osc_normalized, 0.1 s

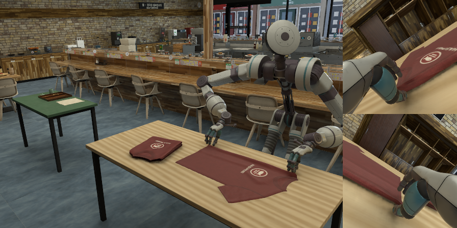R 549 -287 38, 50 0 -87, 87 -1 50, 47, tips 21 23 153, 30 91 154, 6 90 155. L 555 327 39, 50 -1 -87, -87 2 -50, 46, tips 21 -24 154, 30 -90 154, 6 -90 154. Base. Camera 2153 931 909, -67 -68 -30, -71 71 -4

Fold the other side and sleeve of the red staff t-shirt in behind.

[-0.007, 0.001, 0.006, 0.000, 0.000, 0.000, 0.24, 0.000, 0.000, 0.000, 0.000, 0.000, 0.000, 0.000, 0.000, 0.000, -0.012, 0.000, 0.005, 0.000, 0.000, 0.000, 0.24, 0.000, 0.000, 0.000, 0.000, 0.000, 0.000, 0.000, 0.000, 0.000, 0.000, 0.000, 0.000]
